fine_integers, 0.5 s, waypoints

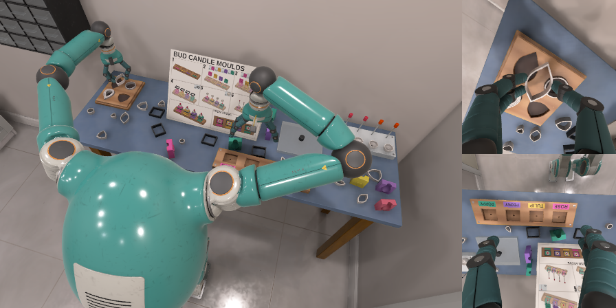R 332 -280 211, 0 0 -100, 0 100 0, 126, tips 0 -75 146, 12 74 147, -12 74 147. L 658 382 59, 0 -1 -100, 42 -91 1, 38, tips 0 28 145, 12 -26 146, -12 -28 146. Base. Camera -233 -288 929, 55 8 -83, 18 -98 3
33242,-27951,21112,3,31400,9,12610,0,-7489,14558,1152,7364,14674,-1151,7364,14673,65844,38164,5886,30591,6799,-36,3751,0,2778,14547,1151,-2570,14643,-1152,-2796,14613,0,0,0

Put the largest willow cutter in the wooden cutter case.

33225,-27943,21088,1,31403,3,12610,0,-7487,14560,1152,7360,14675,-1151,7360,14675,65783,40949,4339,30644,6450,-46,2292,0,2177,14347,1152,-2070,14543,-1151,-2294,14512,-7,-21,0
